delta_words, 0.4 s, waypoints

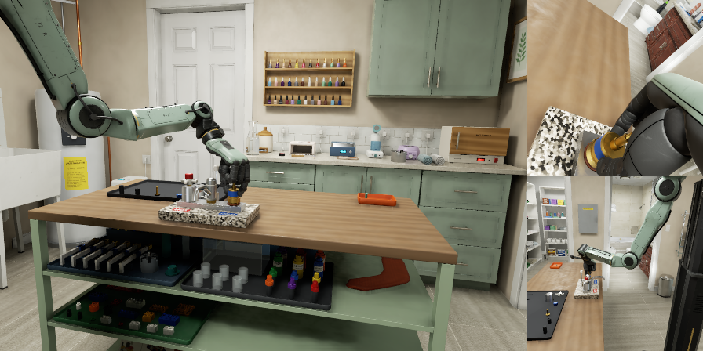R -89 227 1044, -1 100 0, 86 0 -51, 15, tips 20 33 148, 20 81 150, 8 53 78, -13 50 69. Base. Camera 1143, 0 17 99, 100 -2 0

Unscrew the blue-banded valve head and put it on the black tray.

R right 1 up 1 ccw 33 close 14t500514497i502485496m500501499r500501498 B500500500
